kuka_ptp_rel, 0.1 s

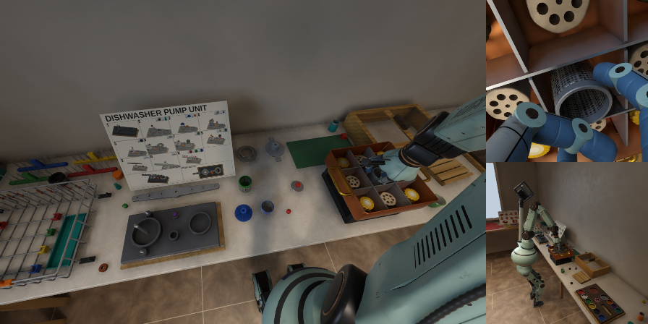R joints 47 6 129 13 28 -13, 267 -290 150, 15 -14 -98, 70 -69 20, 50, tips 0 29 103, 30 16 151, -31 18 152. Torso joints 275. Base. Head -10 55. Camera 44 197 674, 57 -10 -82, -17 -98 0

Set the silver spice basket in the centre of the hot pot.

GRIP(35.6)
